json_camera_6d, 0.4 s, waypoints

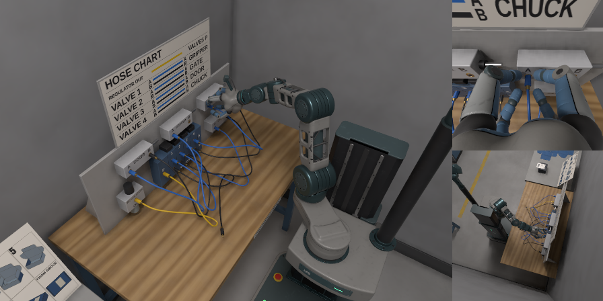R -52 -198 1473, -71 9 70, 70 17 69, 38, tips 0 -28 157, 29 0 158, 0 29 158, -29 0 157. Base. Camera 1146, 1 -73 -69
{"arm": {"position": [-0.052, -0.198, 1.473], "rotation": [0.057, -0.982, 0.179, 0.700, 0.167, 0.695], "gripper": 0.038, "thumb": [0.000, -0.028, 0.157], "index": [0.029, 0.000, 0.158], "middle": [0.000, 0.029, 0.158], "ring": [-0.029, 0.000, 0.157]}, "base": [0.000, 0.000, 0.000]}

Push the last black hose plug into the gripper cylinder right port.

{"arm": {"position": [-0.020, -0.204, 1.419], "rotation": [0.030, -0.978, 0.207, 0.728, 0.163, 0.666], "gripper": 0.038, "thumb": [0.000, -0.029, 0.157], "index": [0.029, 0.000, 0.158], "middle": [0.000, 0.028, 0.158], "ring": [-0.028, 0.000, 0.157]}, "base": [0.000, 0.000, 0.000]}
